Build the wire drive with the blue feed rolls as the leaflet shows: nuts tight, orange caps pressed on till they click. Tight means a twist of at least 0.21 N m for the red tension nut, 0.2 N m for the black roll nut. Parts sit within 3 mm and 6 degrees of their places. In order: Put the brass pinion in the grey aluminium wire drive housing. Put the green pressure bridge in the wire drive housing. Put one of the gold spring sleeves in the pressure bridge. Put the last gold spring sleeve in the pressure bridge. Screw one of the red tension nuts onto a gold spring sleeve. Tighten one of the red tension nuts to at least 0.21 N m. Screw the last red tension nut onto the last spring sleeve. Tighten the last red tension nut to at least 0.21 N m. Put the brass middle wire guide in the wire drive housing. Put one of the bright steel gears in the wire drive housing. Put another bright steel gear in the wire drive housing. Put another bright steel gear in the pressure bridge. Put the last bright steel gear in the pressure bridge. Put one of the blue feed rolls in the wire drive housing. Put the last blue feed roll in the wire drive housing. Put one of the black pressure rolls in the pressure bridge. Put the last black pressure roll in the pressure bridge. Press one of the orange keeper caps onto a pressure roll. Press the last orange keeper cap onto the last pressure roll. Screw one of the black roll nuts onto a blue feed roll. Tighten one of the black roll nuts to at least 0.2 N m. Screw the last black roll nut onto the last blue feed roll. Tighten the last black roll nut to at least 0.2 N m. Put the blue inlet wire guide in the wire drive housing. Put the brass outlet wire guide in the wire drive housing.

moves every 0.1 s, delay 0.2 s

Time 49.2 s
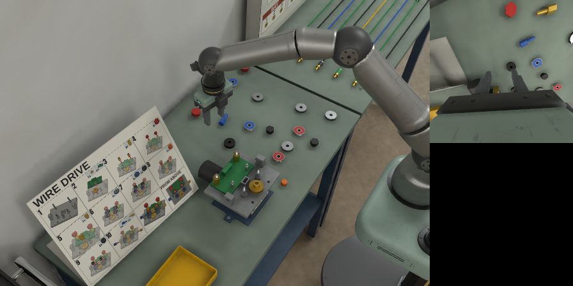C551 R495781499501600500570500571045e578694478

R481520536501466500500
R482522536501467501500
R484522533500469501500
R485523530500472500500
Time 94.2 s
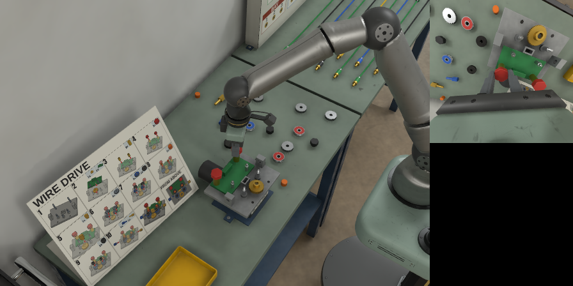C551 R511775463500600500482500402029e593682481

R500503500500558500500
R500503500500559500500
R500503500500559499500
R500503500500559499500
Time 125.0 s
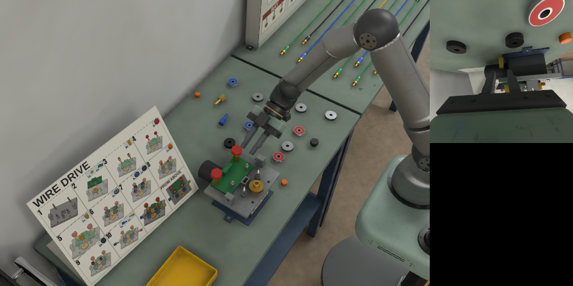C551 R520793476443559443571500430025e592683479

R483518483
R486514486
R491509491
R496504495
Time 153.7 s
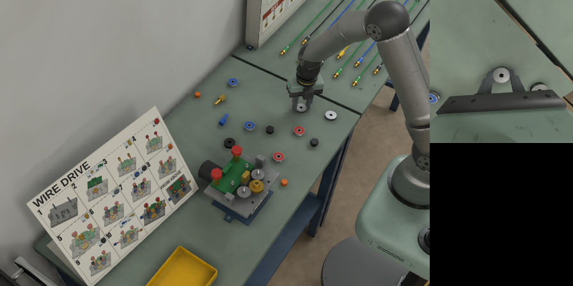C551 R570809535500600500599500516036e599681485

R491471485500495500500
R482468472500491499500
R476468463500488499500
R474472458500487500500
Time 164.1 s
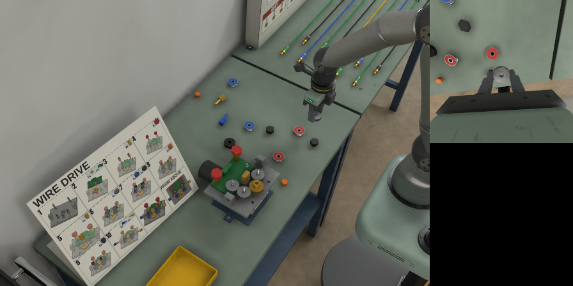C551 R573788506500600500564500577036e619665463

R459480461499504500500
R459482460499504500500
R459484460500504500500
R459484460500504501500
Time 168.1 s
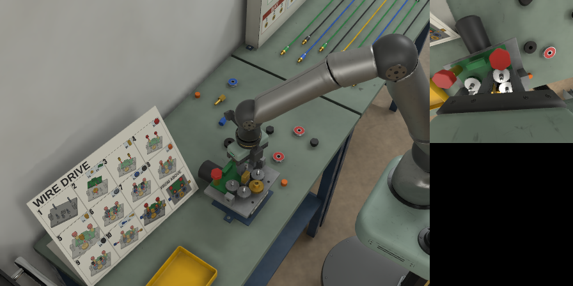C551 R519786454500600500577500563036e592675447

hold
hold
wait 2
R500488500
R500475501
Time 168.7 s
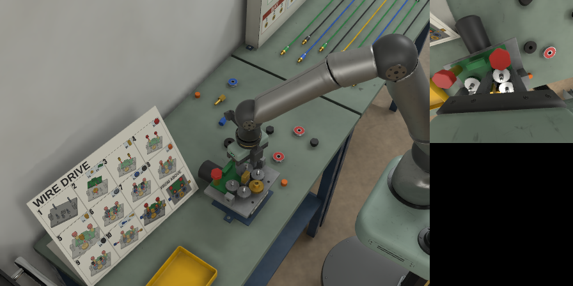C551 R519786454500600500577500563041e593675447

R501466505
R501464512500501500508
R502473529500504500500
R504487547500506500500
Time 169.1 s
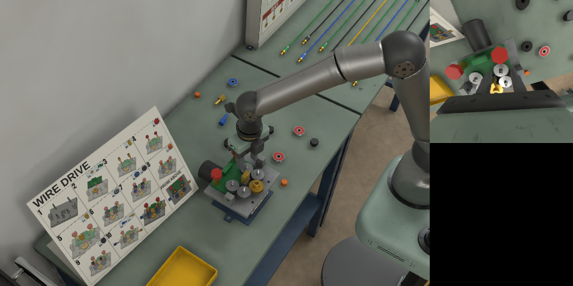C551 R519778454500600500577500563041e597673447

R504501557500507499500
R505511559500507500500
R505520558500507500500
R505525558500507500500
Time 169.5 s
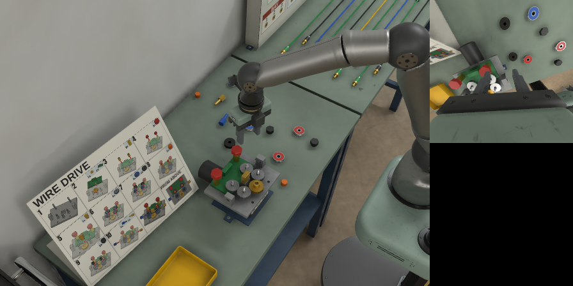C551 R520769473500600500582500557049e599672453

R504530555500507500500
R504534551500507500500
R504539544501506500500
R503542536501504500500
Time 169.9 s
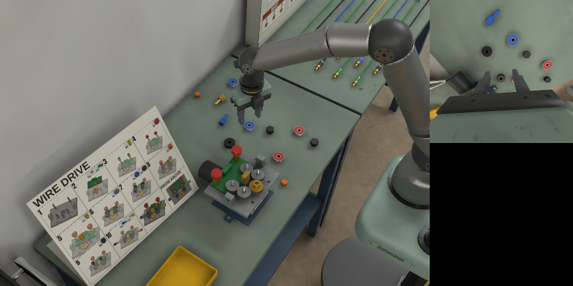C551 R523780498500600499588500548049e593677463

R502536522
R501526509500501501500
R500513501
hold
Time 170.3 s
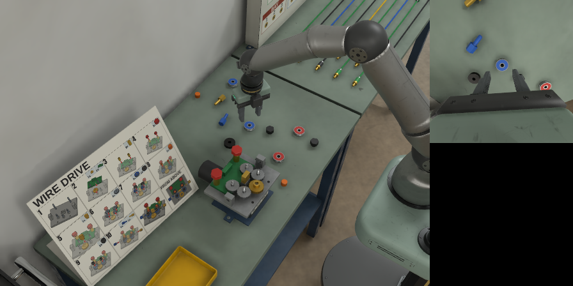C551 R524797514501600500591499542049e584686472

hold
hold
R501511500
R501520500
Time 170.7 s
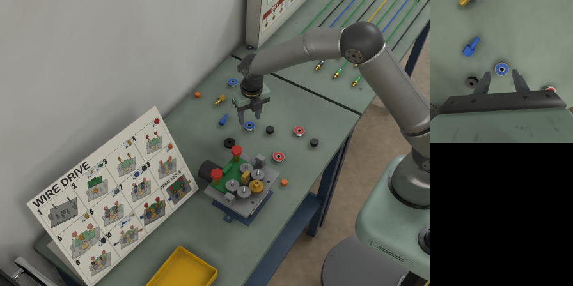C551 R524801514500600500591500541049e583687473

R500520500
R501514500
R500507500
hold
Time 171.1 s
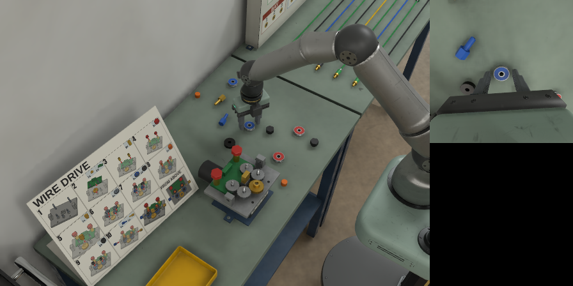C551 R525808514500600500591500541049e581690475

hold
R500500500500500500460
R500500500500500500460
R500500500500500500460
hold
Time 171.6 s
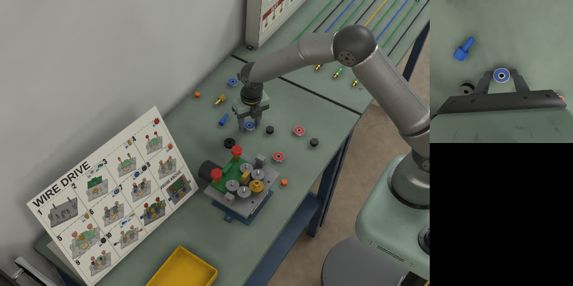C551 R524809514500600500591500541041e580690475

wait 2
R500489500
R500476498
R500462491500502500500
R499453482500504500500
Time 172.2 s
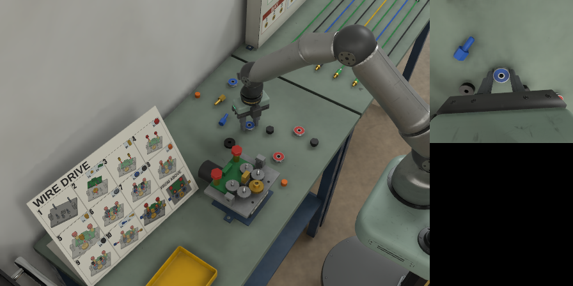C551 R524807514500600500591500541036e581690475

R497452471500505500500
R496458462500507499500
R495465455500508499500
R495469451500509500500
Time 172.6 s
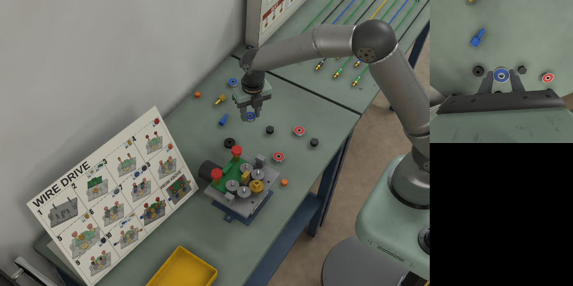C551 R524788506499600500593501537036e589680467

R496474449500510500500
R495479447499510500500
R495483445499510500500
R495485444500510500500
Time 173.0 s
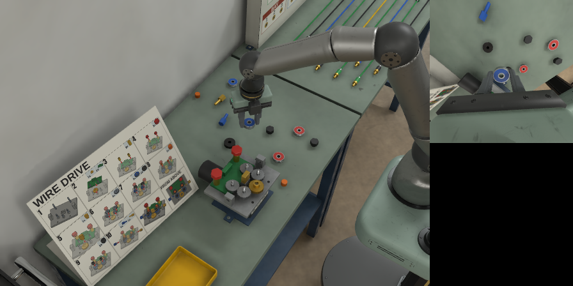C551 R522774485500600501597500523036e596674455

R495489443500510500500
R494492443500510500500
R494498443500510500500
R495503445499510500500
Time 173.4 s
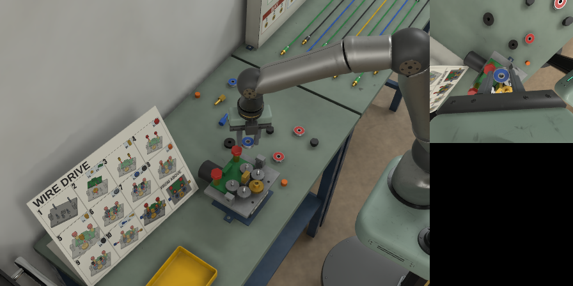C551 R519768460500600500600500508036e600671446

R496511456499509500500
R497518470500506500500
R498521484500503500500
R499519495
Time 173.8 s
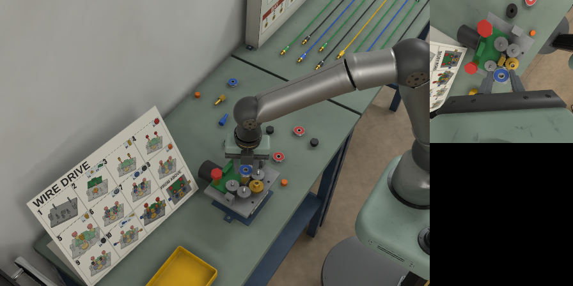C551 R517769437500600500600500493036e599672438

R500510500
hold
R501500500
hold
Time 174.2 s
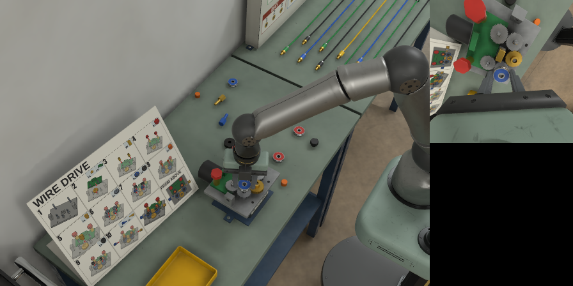C551 R516777433500600500600500490036e595674436

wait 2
R500501501
R500503501
R500504500
R500505499
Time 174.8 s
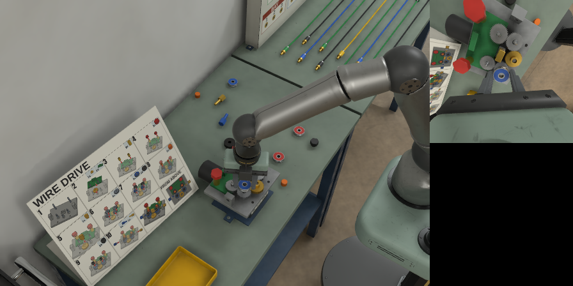C551 R516777433500600500600500490036e595674436

R500505500
R500504500
R500504500
R500505500
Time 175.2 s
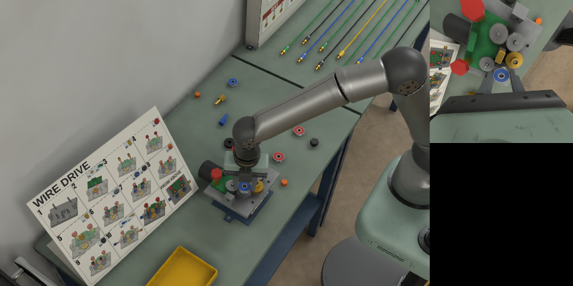C551 R516779433500600500600500490036e594675436

R500505500
R500504500
R500504500
R500505500
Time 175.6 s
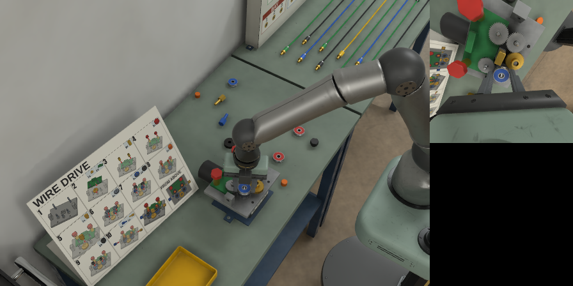C551 R516782433500600500600500490036e593675436

R500505500
hold
hold
R500501500500500500510
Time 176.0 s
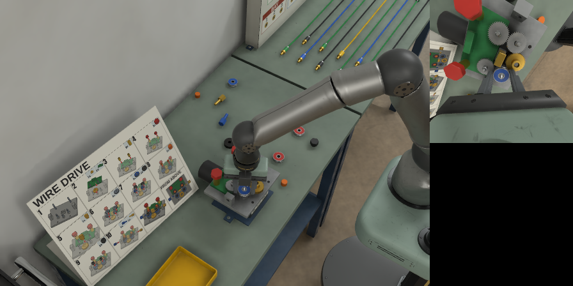C551 R516783433500600500600500490036e593676436

R500501500500500500505
R500500500
hold
hold
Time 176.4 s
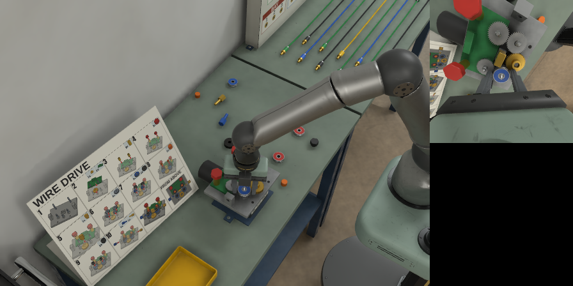C551 R516784433500600500600500490041e592676436

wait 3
R500488500
R500476501
R500472508500498500500
R499475519500496500508
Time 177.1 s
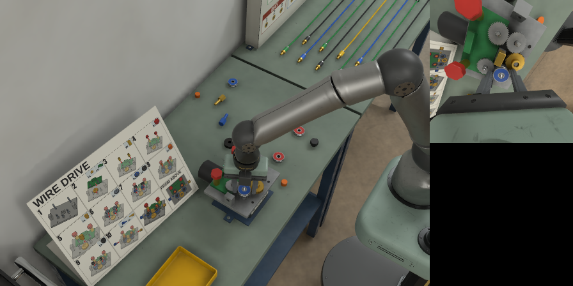C551 R516781433500600500600500490041e593675436

R498482536500492500500
R498489551500488500500
R498497558500487499500
R498502559500487499500
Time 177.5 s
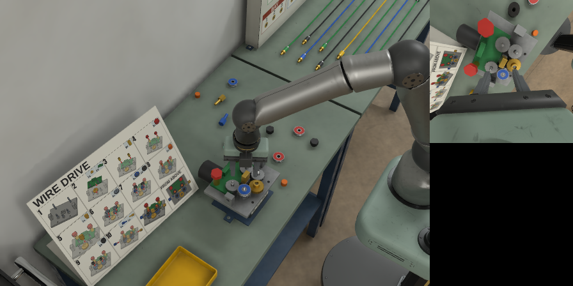C551 R516770442499600500600501497049e598673440

R497505559500487500500
R497506559500487500500
R498508558500486500500
R498510558501486500500
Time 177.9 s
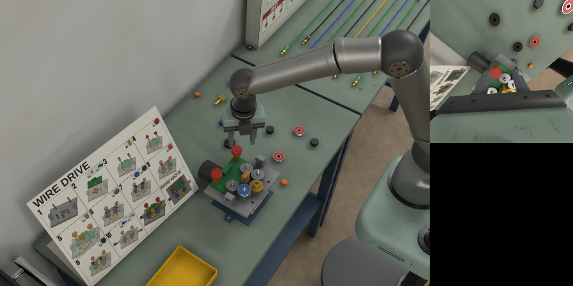C551 R515771468500600500598500517049e595674450

R497510558501487501500
R497511558500487500500
R498512558500487500500
R498514557500487500500
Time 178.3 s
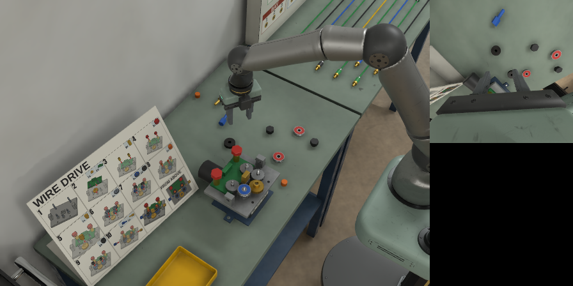C551 R514775494500600500593500538049e590679461

R498514557500487500500
R497515558501488501500
R497516557501488501500
R498517556500487500500
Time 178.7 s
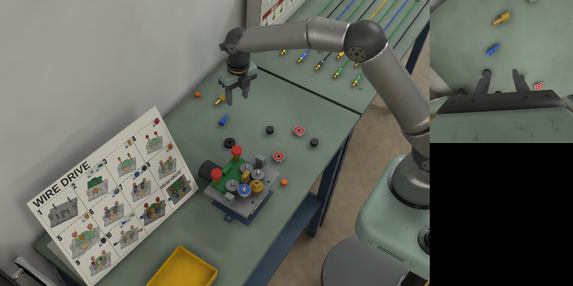C551 R514780520501600499583500556049e584687475

R498519556500487500500
R498520555501488500500
R497523552501488501500
R497525547500489501500
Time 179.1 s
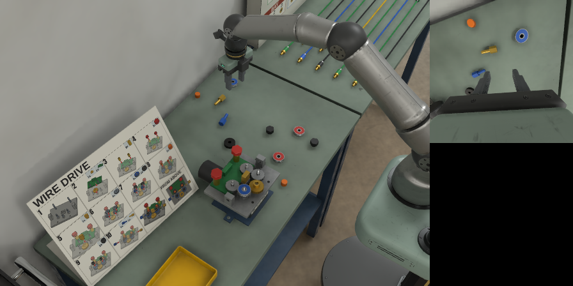C551 R513788545501600499571500571049e579701491

R499523532500493500500
R499519516501497500500
R499510505
hold
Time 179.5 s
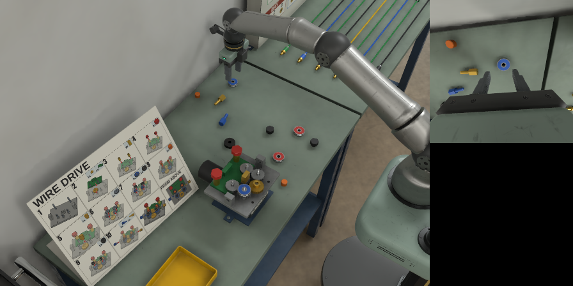C551 R512798565500600499559500581049e576720505

R500500500500500500500
hold
hold
R500510499
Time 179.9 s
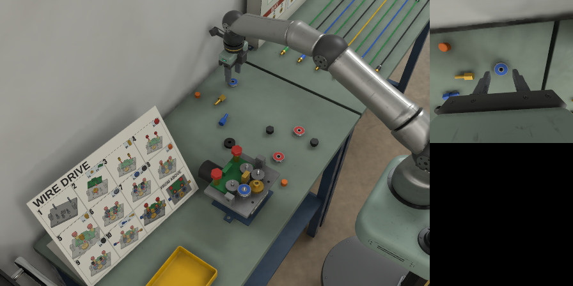C551 R512801567500600500558500581049e576722506

R500520499
R500520500
R500513500
R500506500
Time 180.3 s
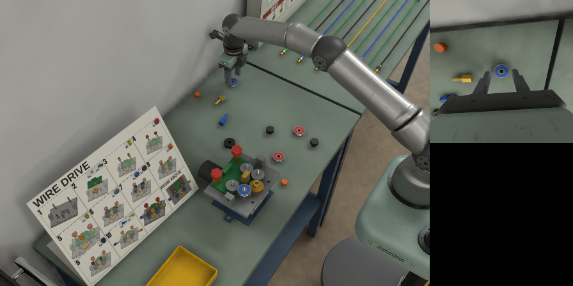C551 R512805566500600500558500581049e576724506

hold
hold
R500500500500500500460
R500500500500500500460
R500500500500500500460
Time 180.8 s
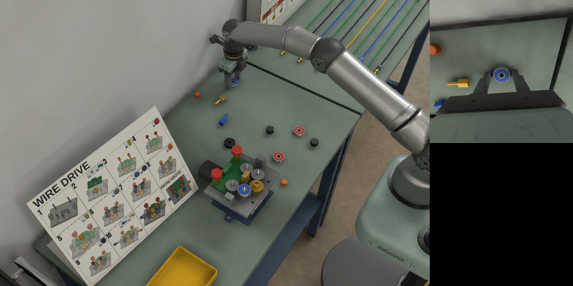C551 R512809566500600500558500581049e575725506

R500500500500500500490
R500500500500500500490
R500500500500500500490
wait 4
R500490499
R501480495500499500500
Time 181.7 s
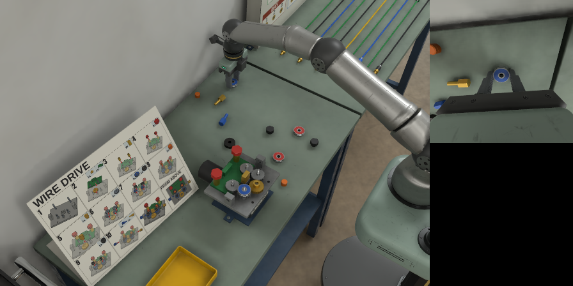C551 R512809566500600500558500581036e575725506

R503473480500495500500
R504472465500491500500
R506472453500488500500
R508475448500487500500e512452467
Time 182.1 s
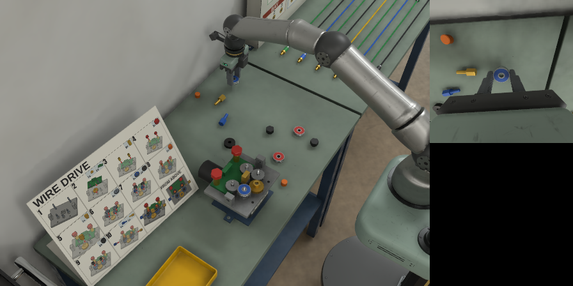C551 R513800560500600500554500584036e577718504

R507477445500486500500
R507478445499486499500
R508480444499486499500
R508481444500485500500
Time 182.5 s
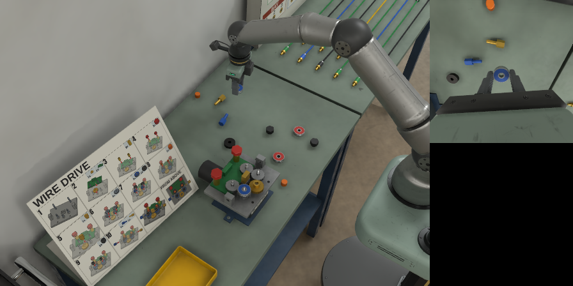C551 R516789537499600501535500594036e582696489

R507482443500485500500
R507483443499486499500
R508484444499486499500
R507484444500486500500
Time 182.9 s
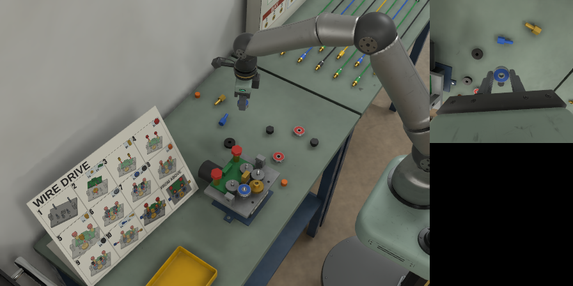C551 R519781512499600501514499599036e590683476

R507485443500485500500
R507487442500485499500
R508488442499486499500
R508489443499486500500
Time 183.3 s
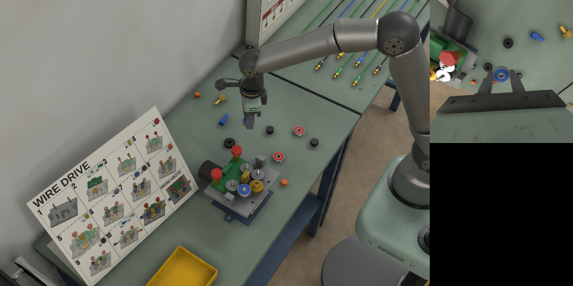C551 R522775486500600501491499600036e598674465

R508491442500485500500
R507495443500485500500
R506502453500488500500
R505508466499492499500
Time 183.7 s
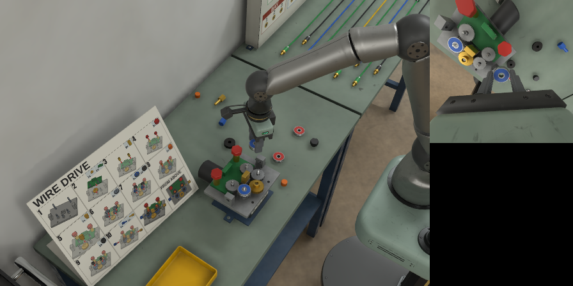C551 R525770460500600501469499595036e605670456

R502514482499496499500
R500517494500498500500
R500511500
hold
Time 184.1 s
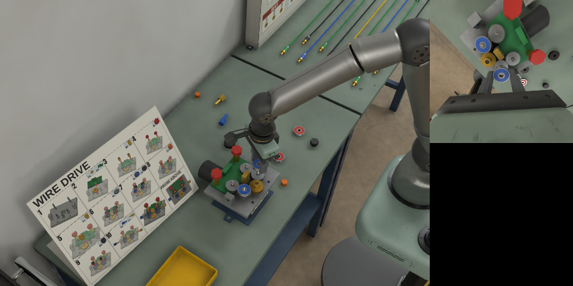C551 R527775448500600500459500591036e604669453

hold
R500500500
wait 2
R500501500
R500503500
R500504500
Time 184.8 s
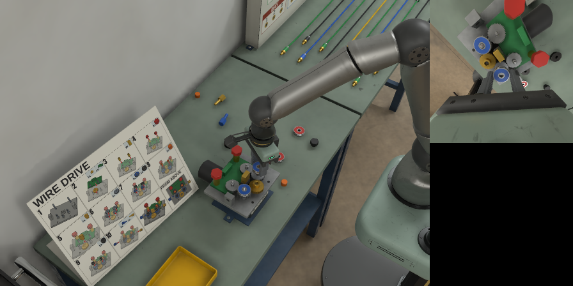C551 R527777448500600500458500591036e603670453

R500505500
R500505500
R500504500
R500504500
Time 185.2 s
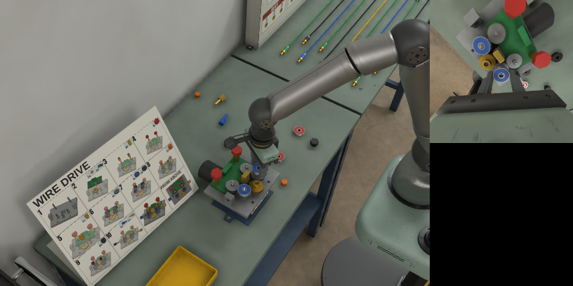C551 R527779448500600500458500591036e602670453

R500505500
R500505500
R500504500
R500504500
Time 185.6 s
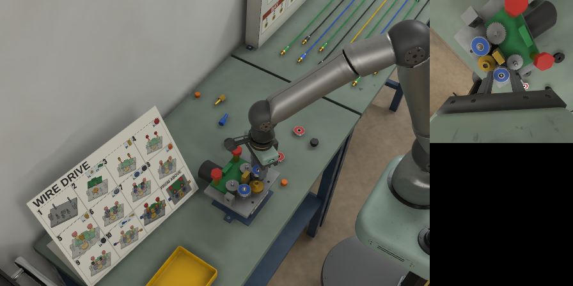C551 R527781448500600500458500591036e601671453

R500505500
R500505500
hold
hold
